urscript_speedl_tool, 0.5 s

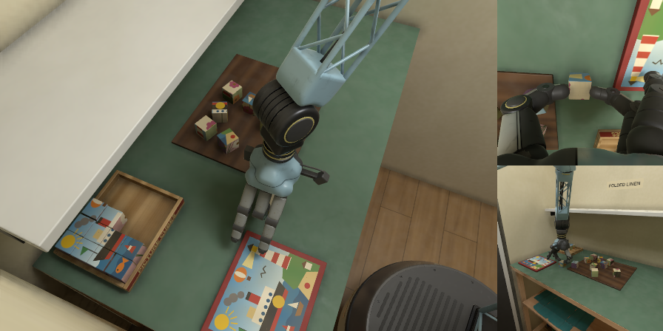R 56 698 359, -3 100 -4, -40 -5 -92, 33, tips 0 -30 158, 30 114 165, 0 26 159, -30 115 165. Camera 738, 1 84 54, 100 -1 0

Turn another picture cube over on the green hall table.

speedl(in_tool([0.002, 0.005, -0.092, 0.00, 0.01, 0.02]), a=5)
rq_move(227)
set_thumb([0.000, 0.002, -0.001])
set_index([0.000, -0.004, 0.002])
set_middle([0.000, 0.000, 0.000])
set_ring([0.000, -0.003, 0.001])
